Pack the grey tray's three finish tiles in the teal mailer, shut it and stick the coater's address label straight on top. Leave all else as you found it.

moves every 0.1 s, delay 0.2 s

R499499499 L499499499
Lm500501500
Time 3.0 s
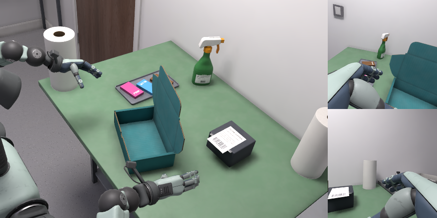C542 R533711408537552577590459483081t513490603i518589604m503590605r489590602e492700311 L453697499574551456451495413081t513510603i518411604m503411605r489410602e345699507

Li498500500m500516499r500509501
Li496500500m500537488r500536496
Li496500500m501547468r502554473
Li497500500m502536463r502545457
Lm501517472r502522462
Lr501504480
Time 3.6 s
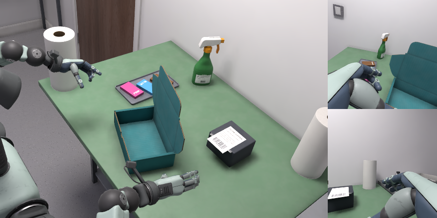C542 R533711408538552577590460483081t513490603i518589604m503590605r489590602e492700311 L453697499574551456451495413063t513510603i514411604m504459578r491463579e345699507

Lm500502494r500501493
Lm500500496r500500496
R499498500 L499498500r500499496
R499494500e500494501 L499494500e500494500
R499488499e500488500 L499488499e500488500
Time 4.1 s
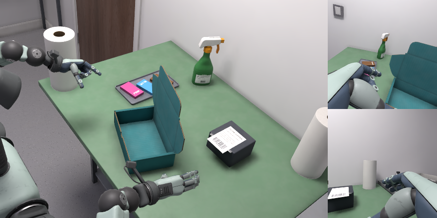C542 R533711409537552577590460483081t513490603i518589604m503590605r489590602e492699311 L453696499574551456451495413061t513511603i513411604m505464563r491467557e346699507

R499482499e500483500 L499483499e500483501
R499478499e500480500 L499479499e501480500
R499476499e500478501 L499475499e501478500
R499476499e500478501 L499476499e501478500
R499479499e500479501 L499479499e500479500
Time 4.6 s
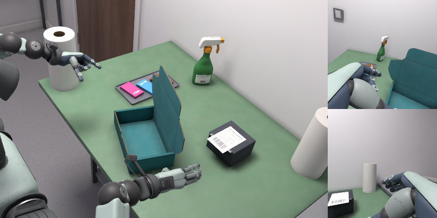C542 R533700408537551577590460483081t513490603i518589604m503590605r489590602e492690311 L453685499574551456451495413061t513511603i513411604m505463562r492466555e346689507

R499480499e500480500 L499480499e500480500
R499479500e500479501 L499479499e501480500
R499480500e500480501 L499480499e501481500
R499481499e500482500 L499481499e500482500
R499482499e501483500 L499482500e500482500
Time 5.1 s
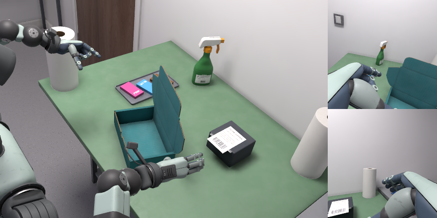C542 R533689409537552577590459483081t513490603i518589604m503590605r489590602e491679311 L453674499574551456451495413061t513511603i513411604m505463562r492466555e346678507

R499482499e501482500 L499482499e500482501
R499481499e500480500 L499480499e500480501
R499478499e500479500 L499478499e501479500
R498480499e500480501 L499479499e500480500
R498481499e501481501 L499481499e500481500
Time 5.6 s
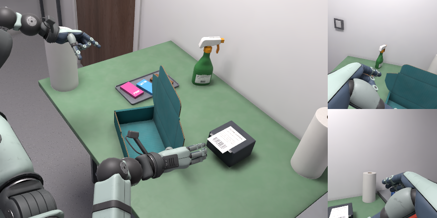C542 R533679409537552577590459483081t513490603i518589604m503590605r489590602e491668311 L453665499574551456451495413061t513511603i513411604m505463562r492466555e346667507

R499481499e501480500 L499481499e500481500
R500478499e500479500 L499479500e500479500
R499478500e500479500 L499478499e500479500
R499480500e500480501 L499480499e501481500
R499485499e501483500 L499485499e500484501
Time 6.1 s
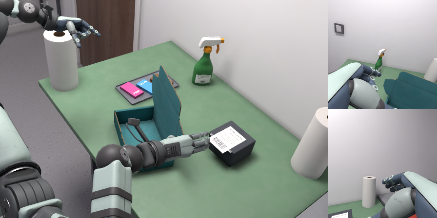C542 R533668409537552577590459483081t513490603i518589604m503590605r489590602e491657311 L453653499574551456451495413061t513511603i513411604m505463562r492466555e346656507

R499490499e502488499 L499490499e499487501
hold
hold
hold
hold
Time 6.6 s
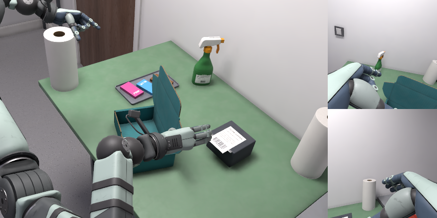C542 R533664409537552577590460483081t513490603i518589604m503590605r489590602e492652311 L453649499574551456451495413061t513511603i513411604m505463562r492466555e345651507

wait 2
B500504496
B499512488
B498522479
B497531472
B497538465
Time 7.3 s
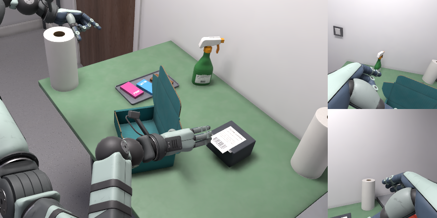C542 R531664406540551576589460480081t513490603i518589604m503590605r489590602e486652311 L455649500572551454448496414061t513511603i513411604m505463562r492466555e346651512

R495497503 B497545458
B497551452
B497556447
B497559443
B497562441
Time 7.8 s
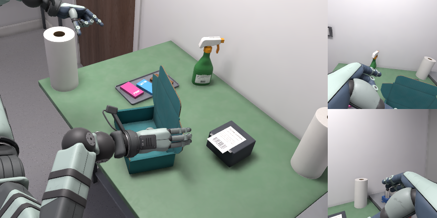C542 R517664405551551569585459468081t513490603i518589604m503590605r489590602e455652317 L455649508565551444437495423061t513511603i513411604m505463562r492466555e351651539

B497564440
B497564440
B497562441
B497560443
B497557446
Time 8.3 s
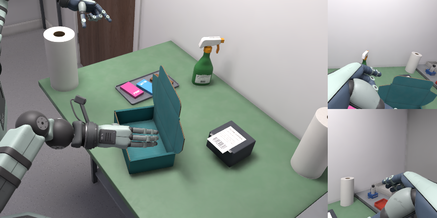C542 R496664405565552556576459449081t513490603i518589604m503590605r489590602e417652333 L459649519551551430421495439061t513511603i513411604m505463562r492466555e365651572

L500499498 B498552451
B498546456
B497539463
B497532470
B498524477
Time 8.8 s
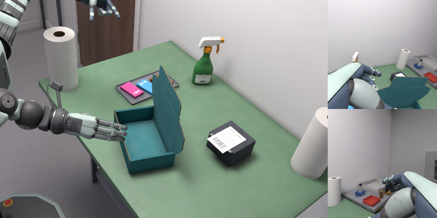C542 R480664408574552542565459436081t513490603i518589604m503590605r489590602e389652352 L465649528537550422411495455061t513511603i513411604m505463562r492466555e382651596

B499515485
hold
hold
hold
hold
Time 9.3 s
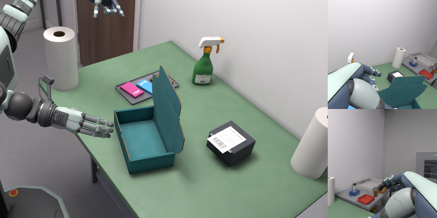C542 R475663410577552538561459432081t513490603i518589604m503590605r489590602e382652357 L467649531532550420408495461061t513511603i513411604m505463562r492466555e387651602

hold
hold
hold
hold
hold
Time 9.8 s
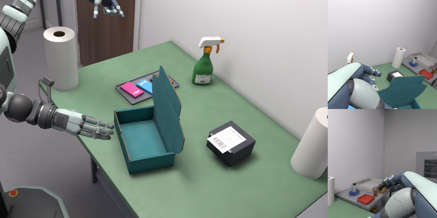C542 R475664409577552538561459432081t513490603i518589604m503590605r489590602e383652357 L467649530532551420408495461061t513511603i513411604m505463562r492466555e387651602

L500501500502499499500t500499500i500501500
L501503501504497499500t500495501i500504501
L503505503507493498500t500492501i500507501
L506508504510491497500t500492501i500509501
L508510504512489496500t500494500
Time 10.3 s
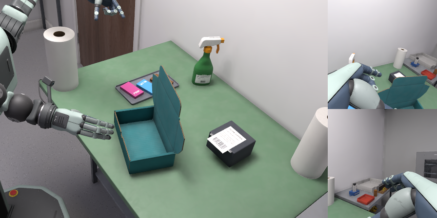C542 R475664409577552538561459432081t513490603i518589604m503590605r489590602e383652357 L469651531537555425410499456054t513506604i513415605m505463562r492466555e387649601

L508511504513488495500t500495501i500505501
L508512505513488495500t500486501i500513501m501500498r500500498
L509513505512488496500t500497500i500502500m501500500r500500501
L509515506512487496500t500492500i500507500m500500499r500500499
L509516506513487496500t500506499i500493499m500500501r500500501
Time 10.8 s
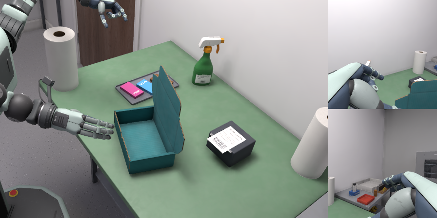C542 R475664409577552538561460432081t513490603i518589604m503590605r489590602e383652357 L474658534556566449423519439034t513493605i513429606m505463561r492466554e393639595

L510517506513487497500e518470471
L511518507512487497500e518468464
L511519508512487496500e520468457
L511523509512487496500e522467445
L513526512511486497500e526471433
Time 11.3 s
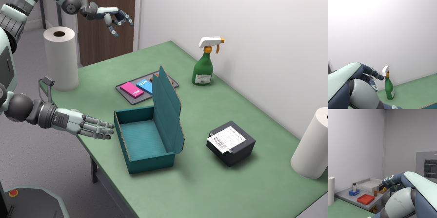C542 R475664409577552538561460432081t513490603i518589604m503590605r489590602e383652357 L481666538568570478439538430043t513498604i513422605m505463562r492466555e402624577

L514530515510485497500e533482426
L515536517509485498500e539499425
L516541519508486499500e540515430
L515544522505488501500e536524444
L513545523501491502500e529527459
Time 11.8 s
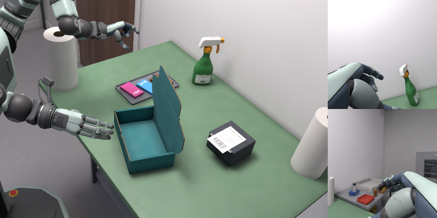C542 R475664409577552538561460432081t513490603i518589604m503590605r489590602e383652357 L490686547573567513462556426044t513499604i513422605m505463562r492466555e419618539

L510545525497494504500e522524478
L508544524493497506500e517520504
L506543523489501508500e511513530
L504542523487504510500e504507545
L502538521486506511500e496503551
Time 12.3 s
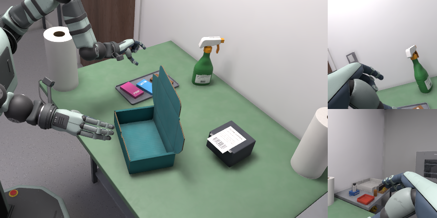C542 R475664409577551538561460432081t513490603i518589604m503590605r489590602e383652357 L497708558567573516465549420044t513499604i513422605m505463562r492466555e431630533

L501532518486507510500e491503549
L500527515486508509500e488504545
L499524513486509509500e488506541
L499523512487509509500
L499521511488508508500
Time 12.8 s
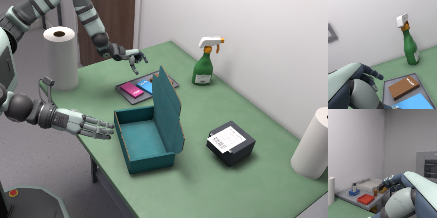C542 R475664409577552538561459432081t513490603i518589604m503590605r489590602e382652357 L498729568550586486447517417044t513499604i513422605m505463562r492466555e427633558

L499515508491506506500
L500508504494505503500
L499503501
hold
hold
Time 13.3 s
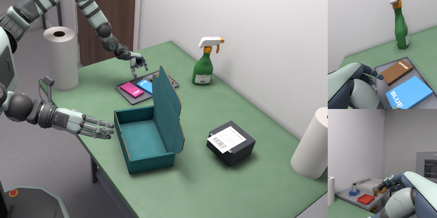C542 R475664409577552538561460432081t513490603i518589604m503590605r489590602e382652357 L498737572539587470438501422044t513499604i513422605m505463562r492466555e424637569

L499499500
hold
hold
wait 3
L502505499500500501500
L506511497
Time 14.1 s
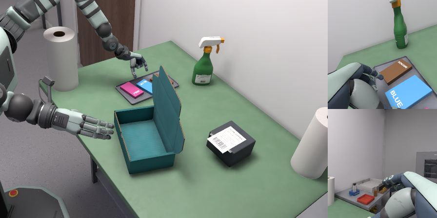C542 R475664409577552538561460432081t513490603i518589604m503590605r489590602e382652357 L498737571539587469438501422044t513499604i513422605m505463562r492466555e424637569

L510517495
L513521495
L513521494
L511518494
L507514496
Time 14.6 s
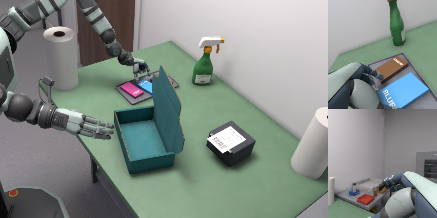C542 R475664409577552538561460432081t513490603i518589604m503590605r489590602e382652357 L504746569538587469438500422044t513499604i513422605m505463562r492466555e431645566

L504510497
L503508497
L503508497t500498500i500502500
L501505498t500494500i500506500
hold
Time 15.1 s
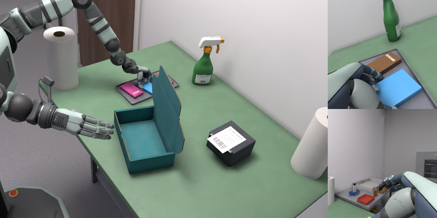C542 R475664409577552538561460432081t513490603i518589604m503590605r489590602e382652357 L507752567538587469438500422044t513499604i513422605m505463562r492466555e435652563

Li499506500
L498502500t499496500i499506500
Lt499496500i499506500
Lt499496500i499506500
Lt500499500i500503500
Lt500486499i501516499m500500499r500500499
L498501500t501472496i502529495m500500497r500500497
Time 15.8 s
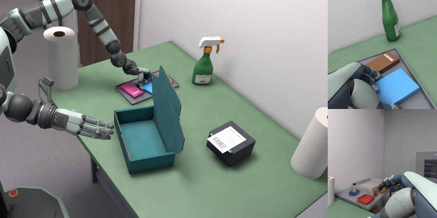C542 R475664409577552538561460432081t513490603i518589604m503590605r489590602e382652357 L508752566539587470438501422034t513492604i513429605m505463562r492466555e435652563

L498494500t502463491i503538490
L497485499t502465491i503536490m500500497
L496476496500502499500t502467492i505533492m500500497r500500498
L491472490500506499500t502473495i505527495r500500498
L485473481500510500500t501476496i504524496m500500497r500500498
L481477474499514500500t500480497i504521497r500500498
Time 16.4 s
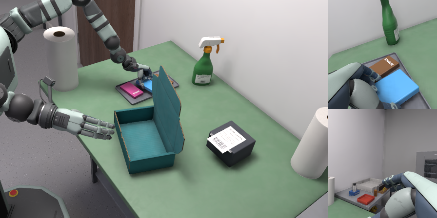C542 R475664409577552538561460432081t513490603i518589604m503590605r489590602e382652357 L505742563537587467433501426033t513492605i511430605m505463557r492466551e432644564

L479480470499517500500t500483498i503518498m500500498r500500498
L477481468500518500500t500485498i502516498m500500498r500499498
L477481466500518500500t501486499i501515499m500500498r500499498
L477482467500518500500t501482498i501518498
L479483470500517500500t502478497i502522497m500499499r500499499
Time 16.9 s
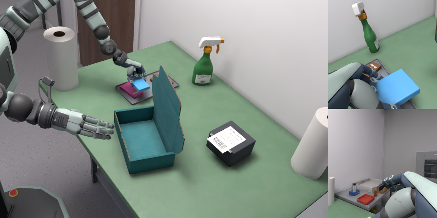C542 R475664409577552538561460432081t513490603i518589604m503590605r489590602e382652357 L494733547526587458415500448034t512493604i513430605m505463554r492465548e423632565

L481485474499515500500t503472495i503527495m500499499r500499499
L486490482499510500500t503470494i503528494
L492494490499505500500
L497497496500502500500t503471494
L499499500500501500500t503473495i501526494
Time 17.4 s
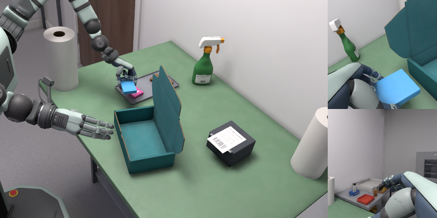C542 R475664409577552538561460432081t513490603i518589604m503590605r489590602e382652357 L485727535516587453405500468033t512492604i514430605m505462553r492464547e418627565

L499499501t503475496i501525495
Lt503477496i501523496
Lt502479497i502520497
Lt501480498i502519498
L499499498t501482498i502517498
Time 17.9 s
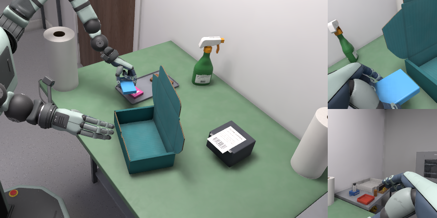C542 R475664409577552538561460432081t513490603i518589604m503590605r489590602e382652357 L485727535515587453405500469034t513493605i512430605m505462553r492464547e418627565

L500499495
L504500487t501479497i502519497
L509500475t501477496i503522496
L512500464t501475496i503524496
L515500455
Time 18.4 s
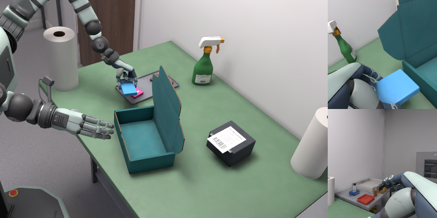C542 R475664409577552538561459432081t513490603i518589604m503590605r489590602e382652357 L488727527515587453405500469034t513492604i512430605m505462553r492464547e421627560

L517501450501500500500
L517501449t502476496
L517500449i503523496
L517500450
L517503453
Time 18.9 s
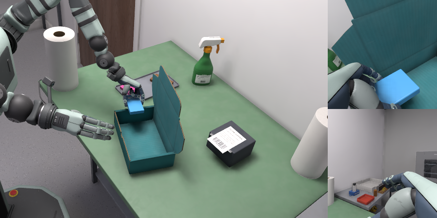C542 R475664409577552538561460432081t513490603i518589604m503590605r489590602e382652357 L498728498515587453405500469034t512492604i513430605m505462553r492464547e430629538

L516506456t502478497i502522497
L512514466
L507524481500501500500
L503531493t502477496i501523496
L501533499t502476496i501524496
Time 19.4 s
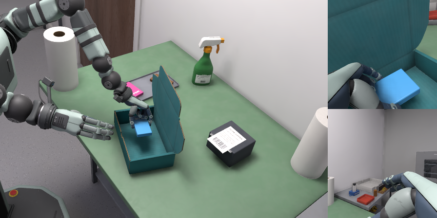C542 R475664408577551538561460432081t513490603i518589604m503590605r489590602e383652357 L504735480515587453405500470034t512492604i513430606m505462553r492464547e436640522

L500531501
L500525501
L500518500
L499513501
L498508501t501488499i501512499
